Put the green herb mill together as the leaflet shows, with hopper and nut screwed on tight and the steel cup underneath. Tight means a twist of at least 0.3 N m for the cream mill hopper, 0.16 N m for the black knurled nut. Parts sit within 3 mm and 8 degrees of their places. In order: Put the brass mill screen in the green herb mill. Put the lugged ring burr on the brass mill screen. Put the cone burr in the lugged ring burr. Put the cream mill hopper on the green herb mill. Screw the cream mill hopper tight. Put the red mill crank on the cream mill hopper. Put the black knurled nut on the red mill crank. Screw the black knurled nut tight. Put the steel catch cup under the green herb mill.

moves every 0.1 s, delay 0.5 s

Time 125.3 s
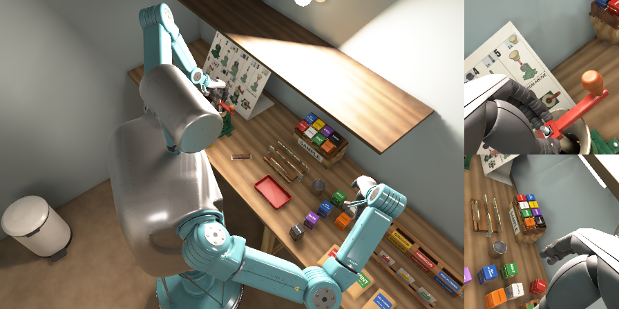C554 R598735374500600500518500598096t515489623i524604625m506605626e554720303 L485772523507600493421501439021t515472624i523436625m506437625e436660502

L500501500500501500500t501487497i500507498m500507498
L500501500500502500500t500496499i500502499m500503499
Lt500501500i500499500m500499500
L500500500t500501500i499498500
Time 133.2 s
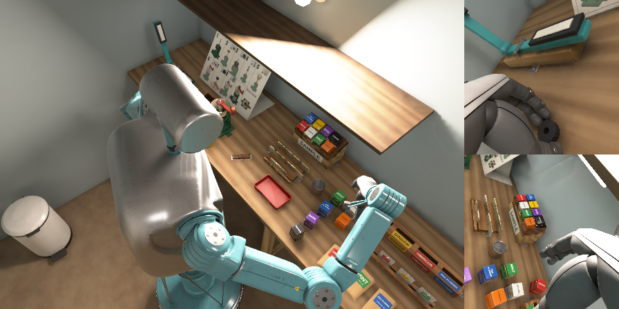C554 R598735374500600500518500598096t515489623i524604625m506605626e554720303 L412814569500600500506500400031t515476625i523430625m506430626e404741478

Lt501490498i500502499m500504498
Lt501486497i499503499m500506498
Lt501490498m500505498
L500497500i499504499
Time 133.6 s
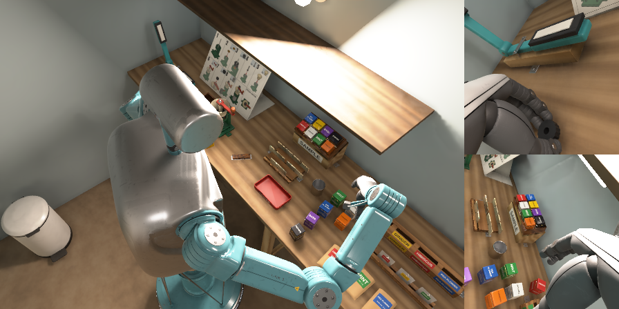C554 R598735374500600500518500598096t515489623i524604625m506605626e554720303 L412814569500600500506500400023t515473625i524435626m506435626e404741478

L500493500
L503484498
L507475495t500490497
L518470487
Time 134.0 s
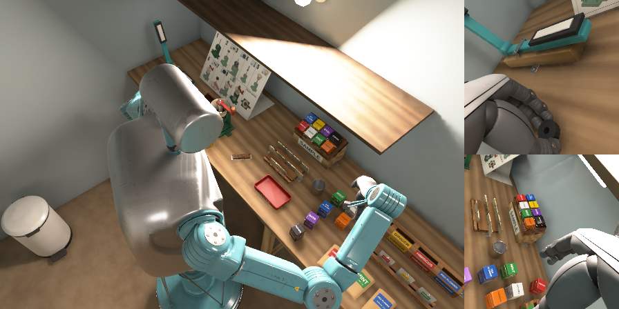C554 R598735374500600500518500598096t515489623i524604625m506605626e554720303 L412814569500600500506500400022t515472624i524435626m507435626e404741478

L529469479t500489497i500505498m500506498
L540470473t500488497i500506498
L546472468m499507497
L549471467t501487497
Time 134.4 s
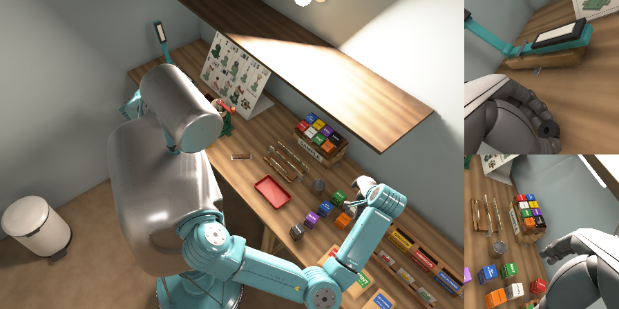C554 R598735375500600500518500598096t515489623i524604625m506605626e554720303 L413810569500600500506500400022t516472625i523435626m507435626e400740476

L549470468e502503498
L548467470499501500500
L547464472
L547462473499501500500
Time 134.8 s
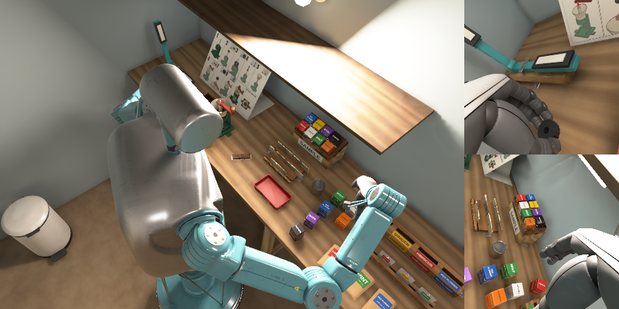C554 R598735374500600500518500598096t515489623i524604625m506605626e554720303 L427797559500600500506500400021t515472624i524435625m507435626e396742468

L547461474
L547461474499502500500
L547464473499503500500e524492531
L547472472499503500500e527491531
